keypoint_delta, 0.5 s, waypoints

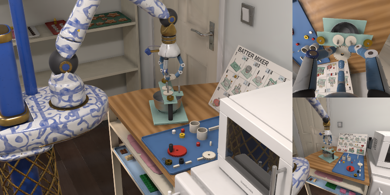R 70 765 1705, 1 100 -2, 37 1 93, 40, tips 0 -24 146, 25 15 146, -26 15 146. Base. Camera 1753, -2 45 89, 100 4 0

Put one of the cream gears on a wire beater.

R510513534501500516496499486t500508497i490494496m510494496 B500500500
